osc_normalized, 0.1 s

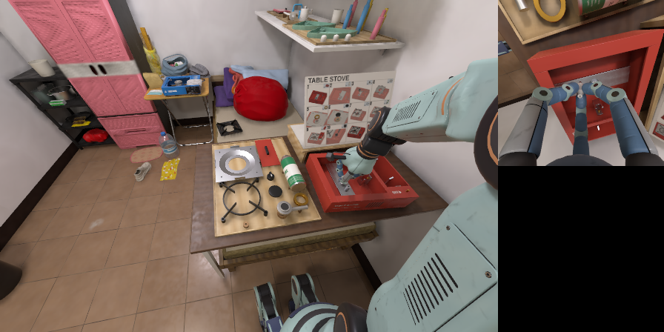R 353 -221 135, 16 -7 -98, 65 -74 16, 7, tips 0 -12 146, 9 5 146, -10 6 146. Base. Camera 58 194 610, 65 -14 -74, -21 -98 0

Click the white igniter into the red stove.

[0.014, -0.115, -0.056, 0.036, 0.063, -0.028, 1.00, 0.000, 0.000, 0.000, 0.000, 0.000, 0.000, -0.007, -0.008, -0.001, 0.000, 0.000, 0.000]
